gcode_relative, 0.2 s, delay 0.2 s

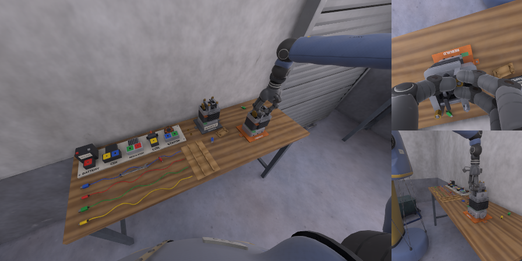R 789 -461 206, 0 0 -100, -3 100 0, 0, tips 0 -12 159, 15 9 160, -15 6 159. Base. Head -4 47. Camera 136 -14 795, 67 -4 -74, -6 -100 -1

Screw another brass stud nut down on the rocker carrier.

G91 G1 X-1.0 Y0.1 Z0.3 A-0.1 B0.3 C-21.0 S0.0
